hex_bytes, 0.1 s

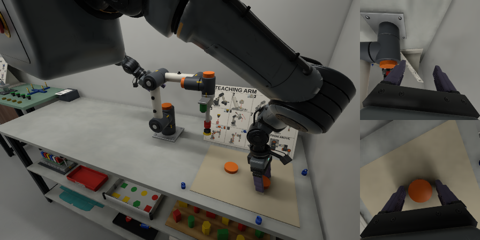R 299 570 478, 20 97 -16, -63 0 -78, 78. L -131 367 981, 75 65 -13, 39 -27 88, 72. Base. Camera 585, -2 51 86, 100 5 0

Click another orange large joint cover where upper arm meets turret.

8008008008008008009968008008008008008003D2800800800
